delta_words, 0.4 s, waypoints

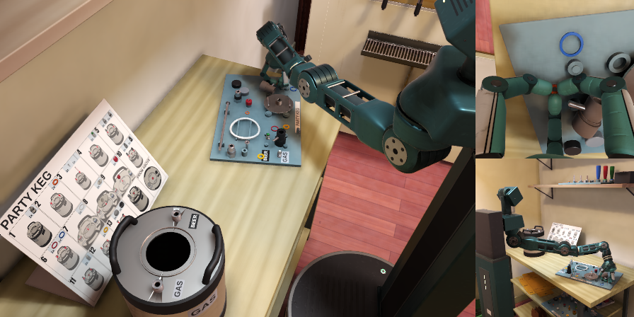R 147 896 1189, 1 100 0, -66 0 -75, 9, tips 0 -13 136, 11 6 136, -11 6 136. Base. Camera 1705, 0 73 68, 100 0 0

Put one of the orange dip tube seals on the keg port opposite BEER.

R left 30 up 45 near 14 ccw 4 close 9t500503498i496498497m504498497
